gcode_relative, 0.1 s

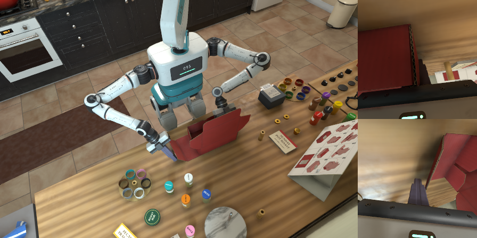R 481 -276 30, 49 35 -80, 3 91 42, 0. L 497 103 23, 77 -3 -63, 4 100 -1, 9. Base. Camera 1053 -449 1166, -56 22 -80, 46 89 -7

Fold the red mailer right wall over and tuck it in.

T1 G91 G1 X0.0 Y11.0 Z6.9 A0.7 B0.0 C0.0 S15.0
T2 G91 G1 X0.0 Y0.0 Z0.0 A0.0 B0.0 C0.0 S7.0
